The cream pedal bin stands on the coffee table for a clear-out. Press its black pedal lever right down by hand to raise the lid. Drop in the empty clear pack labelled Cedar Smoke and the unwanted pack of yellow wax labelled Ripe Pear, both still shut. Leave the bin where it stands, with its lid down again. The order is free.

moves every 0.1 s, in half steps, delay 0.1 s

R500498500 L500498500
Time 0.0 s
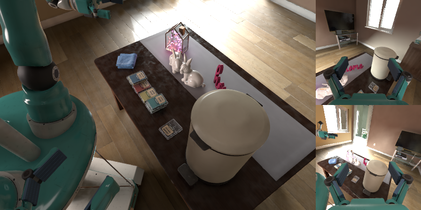C554 R466566275549507587586478453096e376525235 L456587419596507473473494404096e406526391

R503504504 L502506501
R506516505499502502491 L503516504501496503496
R515538511496502505500 L506538507501492507500
R524560515495504506488 L508562511502490510492
R530578521494506508500 L511584514502486510500
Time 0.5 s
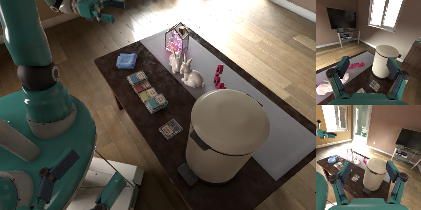C554 R469572277550510586585479453086e379526234 L457594420597510477477494403090e406527394

R533590524493506510489 L513596515503484512496
R535594525493506510500 L513600515502484514500
R533596524492508512489 L511598514501484516496
R533594524490508511500 L509600513500484518500
R531594523490506511490 L509600513502484519497
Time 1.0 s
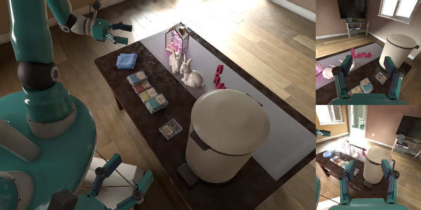C554 R478597283554520582584484448063e398530230 L461620424597522491492493401080e407536410

R531596523491506514500 L509600513503484517500
R531596523491508514490 L510600511501482516496
R530596525492508512500 L508600511500482518500
R528594524490508511489 L508600511500484520496
R529594522490508513500 L507600510498484519500
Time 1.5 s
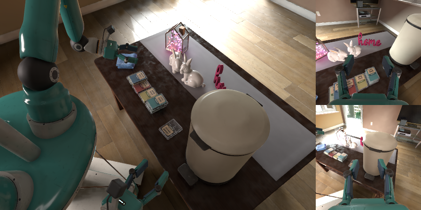C554 R487624290556532577583490445047e420541230 L463649427593537506509495401071e411553427

R527596523491508514489 L507600508499482517496
R526596525492508512500 L507600508500482518500
R524596524490510511490 L506600505500484520497
R524596524491510514500 L505600504498482519500
R523596526491508514490 L505600503498482519497
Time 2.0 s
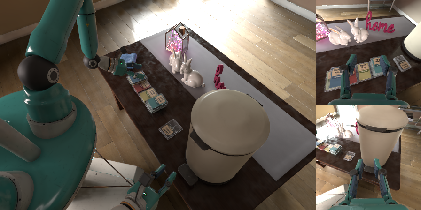C554 R494651297557545569579494439024e440557235 L466677429583552519525496403061e421575437

R521596525490510511500 L504596502499482517500
R519596526490510511490 L503588499499484517500
R518596528491510514500 L503566499499488513500
R519596526491512514495 L503542499500492509500
R515592525490512511500 L500520500
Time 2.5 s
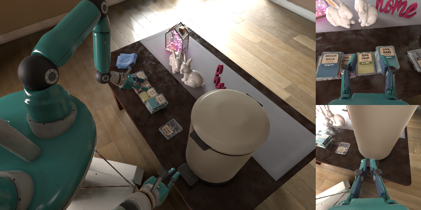C554 R500679304556557561574499433007e453576245 L467700429572563529538499408057e431595439

R511584523491510509495 L498506499499498502500
R509564519494508508500
R506542511496506505500
R502520505
hold
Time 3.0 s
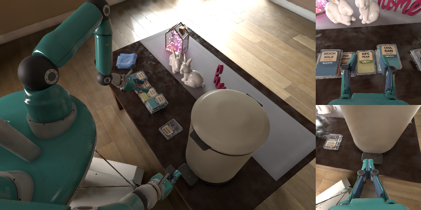C554 R503697309556564553569500427000e459592255 L467702429570564530540500408057e433598438

R500498500499500502500
hold
hold
hold
hold
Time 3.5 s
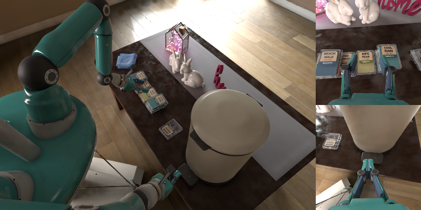C554 R503697309555564553569500427000e459593255 L467702429570564530539500408057e433598438

hold
R498494499 L499496502
hold
hold
hold
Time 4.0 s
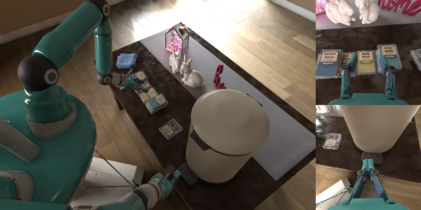C554 R503697309555564553569500427000e459592255 L467702429571564530539500408057e433597438

R506508505 L509504504500500500472
R516520512 L519514511
R533536520 L534528522
R544550525 L547538531
R539552525 L555544534
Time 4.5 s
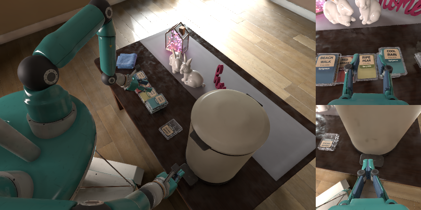C554 R508703312555565553569500428000e460597258 L472707433571564530539500408040e435600437

R529546518 L551546533
R519536511 L539542525502498501500
R511528505 L526536516
R504520502 L515530509
R500516500 L506524505
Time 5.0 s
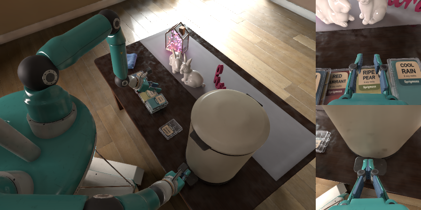C554 R514714316555564553569500428000e460611263 L483719440570564531540500408029e441609434

R498516499 L493514497
R500518500 L481504489
R500526500 L466500482
R502530501 L456502475
R502530501 L451502473
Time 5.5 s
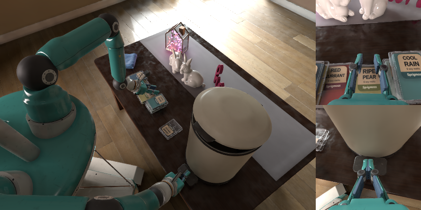C554 R514717316556563553569500428000e460615263 L479721438570564531540500408029e440613434

R502528501 L450502470
R502524501 L450502470
R502520501 L451498473
R502516501 L461482480
R502514501 L470468484
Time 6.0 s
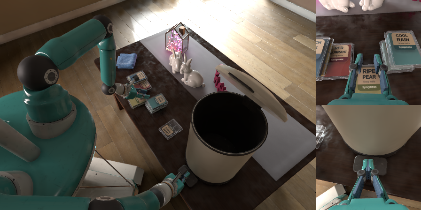C554 R514721316556564553569500428000e459619264 L465721430570564531540500409029e432616438

R502512501 L460472477
R502510501 L444488469500500500540
R502510501 L442498469500500500540
R502510501 L453500474500500500540
L474500486500500500540
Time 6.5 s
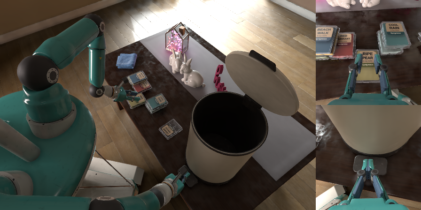C554 R514723316556564553569500428000e459621264 L453716423570564531540501408034e423617441

L494500495500500500540
L502498501500500500540
L502498501500500500531
hold
hold
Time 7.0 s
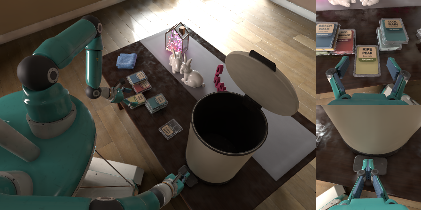C554 R514723316556564553569500428000e459621264 L451717422570564531540501408096e419619442

hold
hold
hold
L502500501
hold
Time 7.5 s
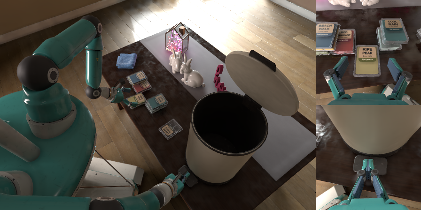C554 R514723316556564553569500428000e459621264 L451717422570564531540501408095e419619442

hold
hold
L504510502499502502500
L507520503499504502500
L511530505498506499500
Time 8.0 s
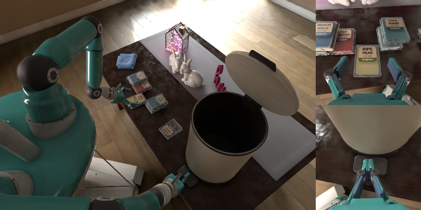C554 R514723316556564553569500428000e459621264 L451718423570564530539501408095e419619442

L513534506498506499500
L509528504
L507518503499504502478
L506512501
L504506500
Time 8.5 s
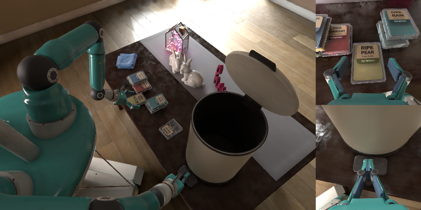C554 R514723316556564553569500428000e459621264 L453726424572565527535500406095e420624440

L500502500
hold
L500500500
L500498500
L502490501500500500495
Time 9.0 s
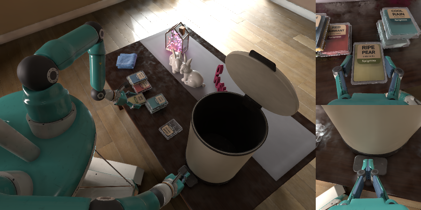C554 R514723316556564553569500428000e459621264 L454726424572565526535500406077e420624440

L502480501
L502460501
L501444498
L502436501
L502438501
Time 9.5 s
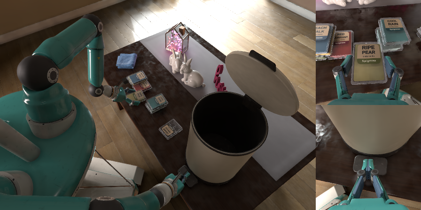C554 R514723316556564553569500428000e459621264 L453717424571565526535499406077e420617442

L503454499
L503472499
L502486501
hold
hold
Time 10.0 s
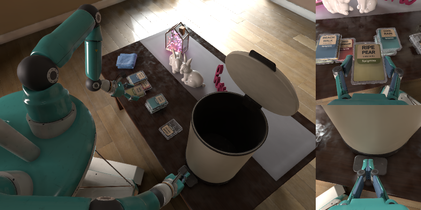C554 R514723316556564553569500428000e459621264 L454708424572565526535500406077e421607443

hold
L508488497500502500500
L517474492500508500500
L532456484497516501500
L547438475496522500500
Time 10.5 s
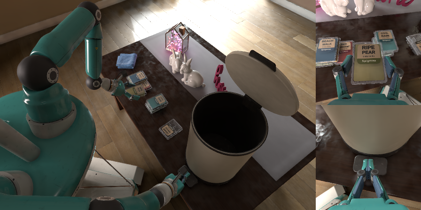C554 R514723316556564553569500428000e459621264 L456704423573565523531499405077e422605442

L558426470496526498500
L562420467498530499500
L561418464498530499500
L560418462496530498500
L560418462496528498500
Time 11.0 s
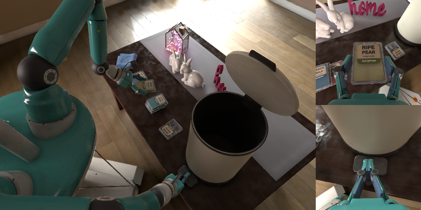C554 R514723316556564553569500428000e459621264 L471684414576565502506497400077e431580435

L559418459498528499500
L558420456499528497500
L557422454499526497500
L555422453499526497500
L556422451499526497500
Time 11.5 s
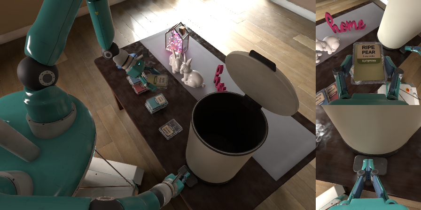C554 R514723316556564553569500428000e459621264 L487662402575564482480495402077e435556420

L555422448501524498500
L555424444501524498500
L556428442500524496500
L556432440500524496500
L558436437501522498500
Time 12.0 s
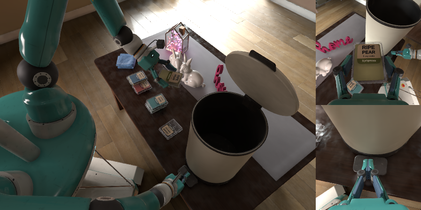C554 R514723316556564553569500428000e459621264 L501642387570562466458497409077e432541406

L560442433501520498500
L562452429501520498500
L565462427501520498500
L569472424501520498500
L569482422501520498500
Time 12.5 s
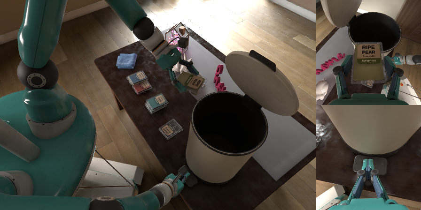C554 R514723316556564553569500428000e459621264 L518629367563562453441499419077e435537397

L568492419503520499500
L568502419503518499500
L567516423503518499500
L563532426502520501500
L557548434504520502500
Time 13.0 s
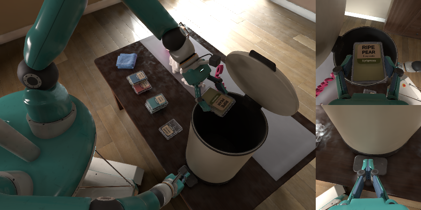C554 R514723316556564553569500428000e459621264 L536630346553564445427502432077e451544389

L549560446503518504500
L537560462501514503500
L524554476501512503500
L516542485501510503500
L511532492500506504519
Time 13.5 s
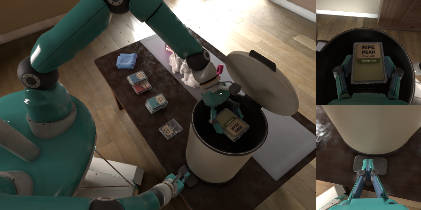C554 R514723316556564553569500428000e459621264 L547645334543567439418501443077e467559382

L505518498
L502506501500500500500
hold
hold
hold
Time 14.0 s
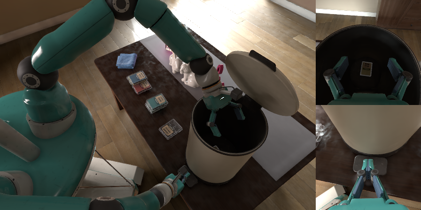C554 R514723316556564553569500428000e459621264 L548648333541567438417500445096e470563381

hold
hold
L499488502502496501500
L496476503503492504500
L488462508505484504500
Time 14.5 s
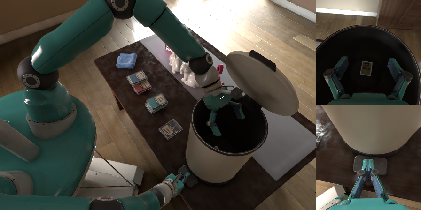C554 R514723316556564553569500428000e459621264 L547646333542568440418500443096e469562381

L478452514506476505500
L464448521508472506500
L453452525510468507500
L443464524509468504500
L435474525509468504500
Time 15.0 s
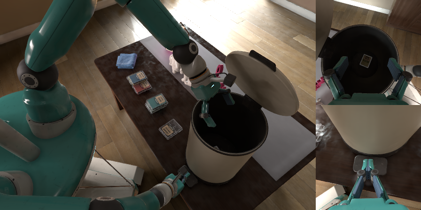C554 R514723316556564553569500428000e459621264 L538634338552573456434501425096e457547381

L426488527508468506500
L420500529507466503500
L417520532505466503500
L421536532504466500500
L432554532504466500500
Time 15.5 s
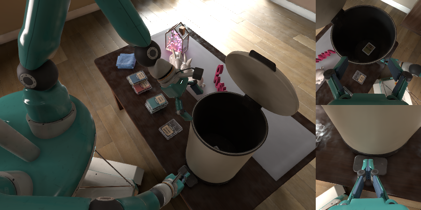C554 R514723316556564553569500428000e459621264 L516634346561577478461505408096e442535382

L442570535504466502500
L457582535502466501500
L472588536503466499500
L483592536504468497500
L489594537504468497500
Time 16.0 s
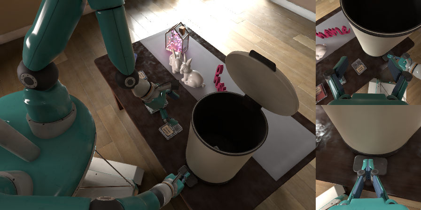C554 R514723316556564553569500428000e459621264 L504654355565576500492508401096e452541380

L492594536502468496500
L493592534502468496500
L493592534502470496500
L491594533502470496500
L491594533503470495500
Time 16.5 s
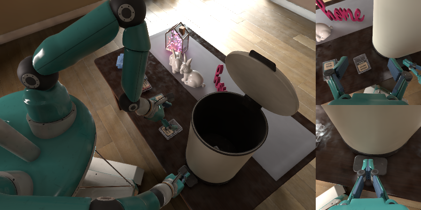C554 R514723316556564553569500428000e459621264 L501680365564574520521509403096e473567377

L489592533503470495500
L488588530503472495500
L489580528503476495500
L491558520502482496500
L494536513501488498500
